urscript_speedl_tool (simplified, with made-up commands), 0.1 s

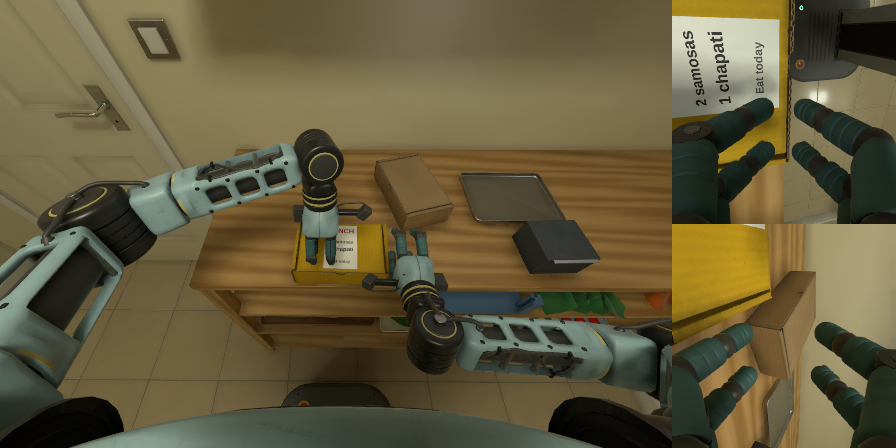R 139 475 284, 2 39 92, 1 -92 39, 42, tips 18 -29 131, 19 29 131, -19 29 131, -19 -29 131. L -28 485 268, 0 97 -23, -3 -23 -97, 13, tips 18 14 131, 19 -15 131, -19 -15 131, -19 14 131. Base. Head 0 54. Camera 1460, 0 82 58, 100 0 0

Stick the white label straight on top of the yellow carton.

right: speedl(in_tool([-0.187, 0.068, 0.092, 0.00, 0.00, 0.00]), a=5)
right: rq_move(159)
right: set_thumb([0.000, 0.000, 0.000])
right: set_index([0.000, 0.000, 0.000])
right: set_middle([0.000, 0.000, 0.000])
right: set_ring([0.000, 0.000, 0.000])
left: speedl(in_tool([-0.240, -0.006, -0.080, 0.00, 0.00, 0.00]), a=5)
left: rq_move(226)
left: set_thumb([0.000, 0.000, 0.000])
left: set_index([0.000, 0.000, 0.000])
left: set_middle([0.000, 0.000, 0.000])
left: set_ring([0.000, 0.000, 0.000])
set_base([0.000, 0.000, 0.00])
set_head([0.00, 0.00])
